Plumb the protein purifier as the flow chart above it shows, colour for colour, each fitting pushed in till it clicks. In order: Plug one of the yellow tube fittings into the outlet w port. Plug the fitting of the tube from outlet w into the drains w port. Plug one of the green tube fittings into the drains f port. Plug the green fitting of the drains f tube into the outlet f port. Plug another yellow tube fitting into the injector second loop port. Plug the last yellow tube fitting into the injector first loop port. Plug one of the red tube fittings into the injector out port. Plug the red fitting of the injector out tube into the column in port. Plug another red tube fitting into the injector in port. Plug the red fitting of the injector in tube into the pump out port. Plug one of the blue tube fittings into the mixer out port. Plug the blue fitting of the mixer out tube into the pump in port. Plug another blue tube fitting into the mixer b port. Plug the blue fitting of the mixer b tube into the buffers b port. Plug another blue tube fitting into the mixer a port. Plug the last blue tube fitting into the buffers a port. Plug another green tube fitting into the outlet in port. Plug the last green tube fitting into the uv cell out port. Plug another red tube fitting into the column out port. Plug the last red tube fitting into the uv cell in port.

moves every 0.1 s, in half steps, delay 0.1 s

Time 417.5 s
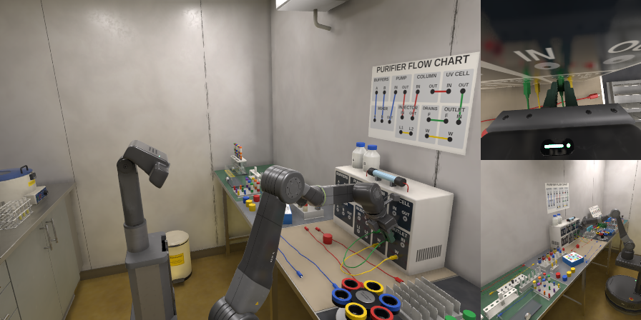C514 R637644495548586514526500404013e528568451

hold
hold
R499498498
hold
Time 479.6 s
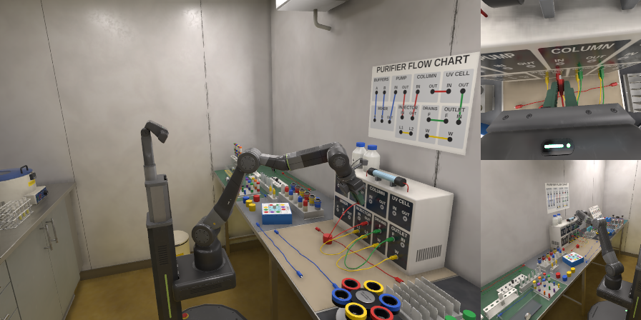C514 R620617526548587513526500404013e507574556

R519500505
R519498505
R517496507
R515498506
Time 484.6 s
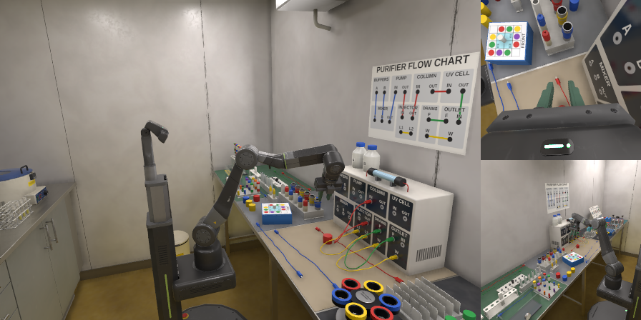C514 R592629567496587550600500509029e505571564

R487582517500482500500
R492586508
R495576503498498499500
R498558501
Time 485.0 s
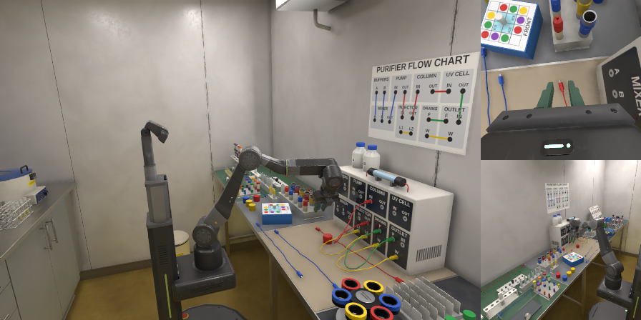C514 R589649571488587549597500524029e509574566

R498534501
R498516499
R498504499
R498502499
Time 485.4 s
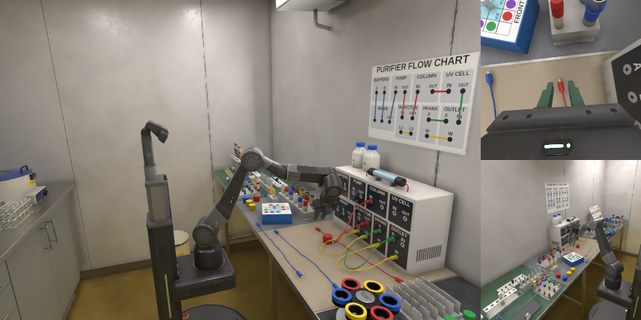C514 R589656571488587548597500524029e510575566

hold
hold
hold
R498510501
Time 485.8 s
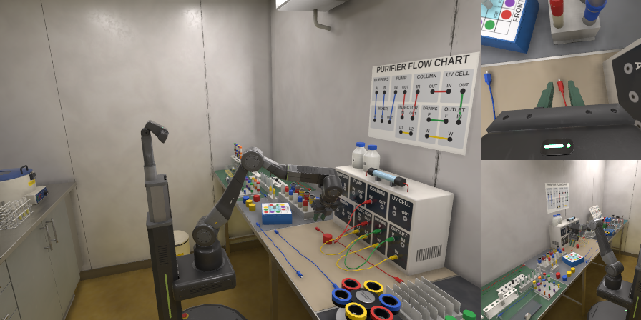C514 R589656571488587548597500524029e510575566

R496526501502500501500
R496540501
R496546499
R496542499
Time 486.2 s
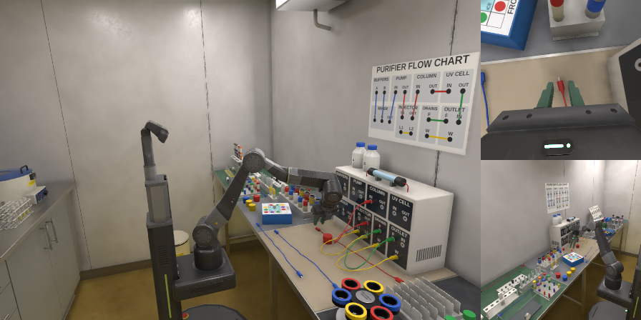C514 R589663571488586549597500524029e512576565

R496534499
R496520501
R498510501
hold
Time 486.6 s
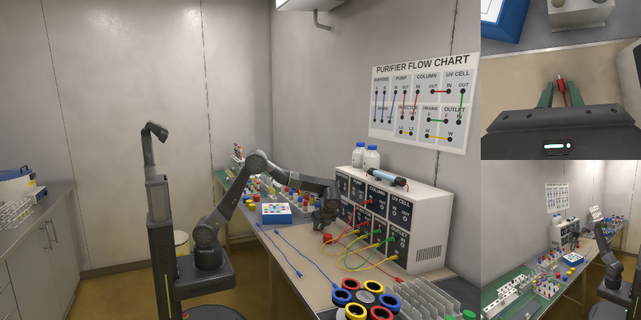C514 R588669571488586549597500524029e514577565

hold
R498498501500500500471
hold
hold
hold
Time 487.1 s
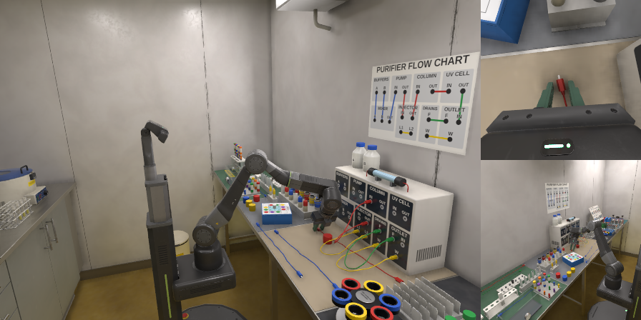C514 R588670571488586549597500524022e514578565

hold
hold
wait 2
R498486501
R498470501
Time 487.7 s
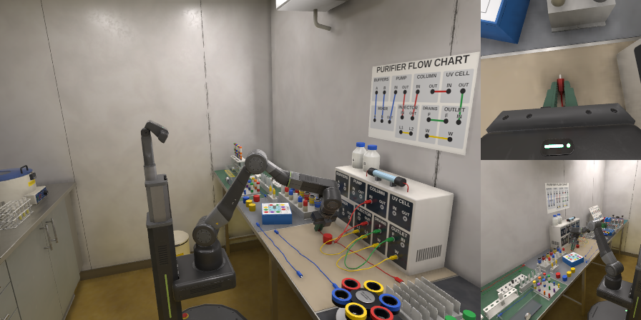C514 R588669571488586549597500524013e514578565

R498450499
R498434499
R498416501
R498404501
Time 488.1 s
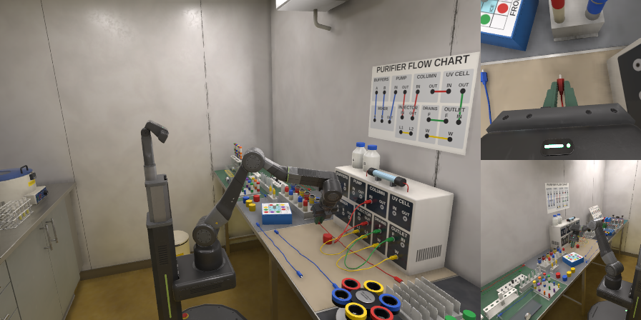C514 R588658571488587549597500524013e511575565

R498398501502504501500
R498398501504508501500
R498400501506518502500
R498404501508528500500
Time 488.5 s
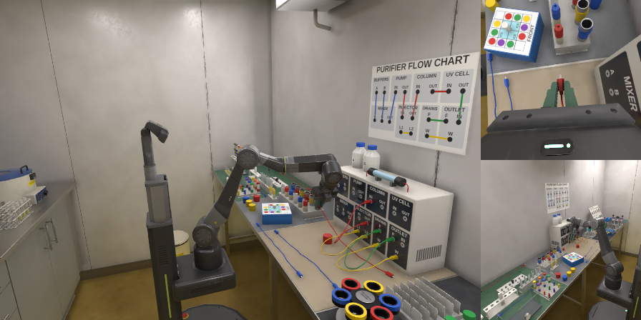C514 R588636571490586550598500519013e505572565

R498408501513540499500
R496412501515550500500
R498414501515554498500
R498414501516556496500
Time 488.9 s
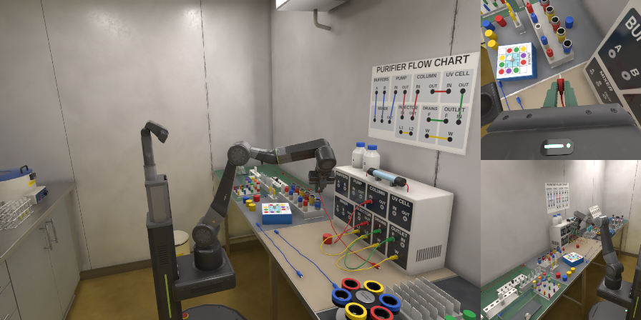C514 R588617571507581558599500488013e496567564

R498414501516558494500
R496414501516558494500
R496414501515556492500
R498414501513556489500
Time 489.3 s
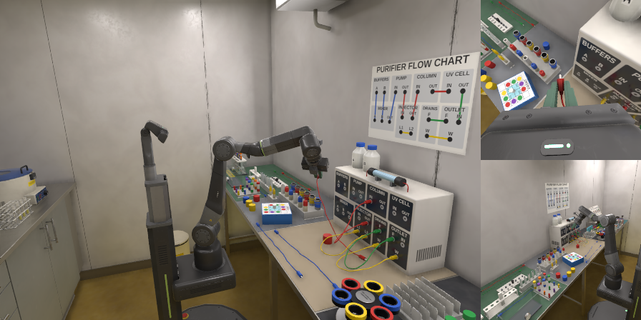C514 R588599571536573558585501447013e480561566

R497414503511556489500
R498416501510556488500
R499416502508556486500
R498414501508554486500
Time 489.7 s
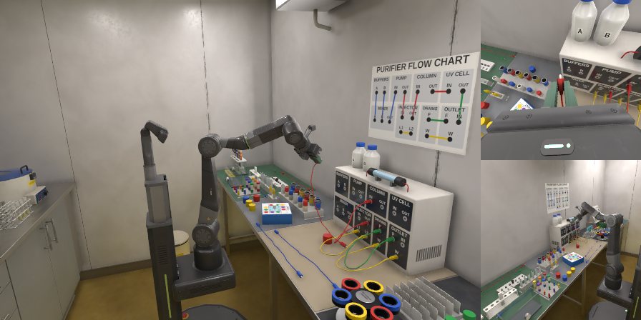C514 R588580571563564543556500417013e463557569

R498404501506544487500
R499398502504534487500
R502390501503522488500
R500382500503512490500
